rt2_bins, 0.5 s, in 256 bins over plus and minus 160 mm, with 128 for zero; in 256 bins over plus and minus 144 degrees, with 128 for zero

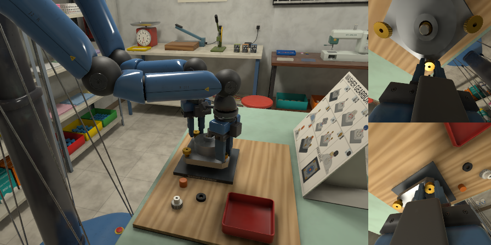R 598 -90 934, 0 0 -100, -54 -84 0, 26. L 502 44 934, 0 0 -100, -93 -37 0, 25. Base. Camera 577 -752 1367, -13 89 -44, 99 13 -3

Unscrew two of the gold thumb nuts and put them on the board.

0 127 128 128 128 128 183 255 128 128 128 128 128 183 255 128 128 128
